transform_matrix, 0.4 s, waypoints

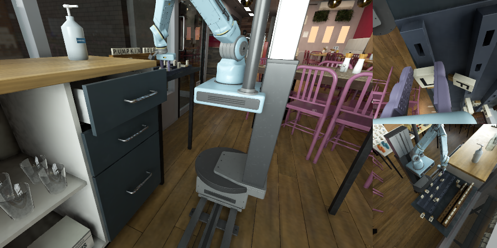R 440 67 843, 3 -20 -98, 99 12 1, 31. Base. Camera -127 988 982, 37 -83 -42, -91 -42 3
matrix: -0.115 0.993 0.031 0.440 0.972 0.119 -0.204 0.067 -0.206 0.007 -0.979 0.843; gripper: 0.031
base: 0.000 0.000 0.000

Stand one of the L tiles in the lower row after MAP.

matrix: 0.141 0.964 0.223 0.495 0.988 -0.150 0.022 0.045 0.055 0.218 -0.974 0.890; gripper: 0.021
